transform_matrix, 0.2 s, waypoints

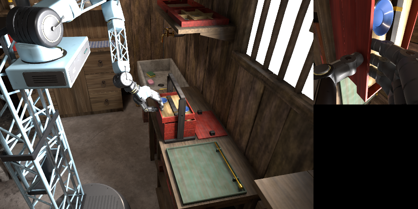R 502 266 182, 67 11 -73, 73 10 68, 6, tips 0 -17 175, 30 12 178, 0 13 178, -30 12 178. Base. Camera 448 -827 937, 4 83 -56, 100 -5 -1
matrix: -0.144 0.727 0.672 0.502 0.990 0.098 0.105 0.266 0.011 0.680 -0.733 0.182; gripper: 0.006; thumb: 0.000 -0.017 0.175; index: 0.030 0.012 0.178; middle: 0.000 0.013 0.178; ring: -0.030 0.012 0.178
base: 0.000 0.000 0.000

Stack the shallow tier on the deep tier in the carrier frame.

matrix: -0.143 0.714 0.685 0.515 0.990 0.094 0.109 0.267 0.013 0.694 -0.720 0.183; gripper: 0.000; thumb: 0.000 -0.003 0.170; index: 0.030 -0.005 0.170; middle: 0.000 -0.001 0.171; ring: -0.030 -0.002 0.171
base: 0.000 0.000 0.001
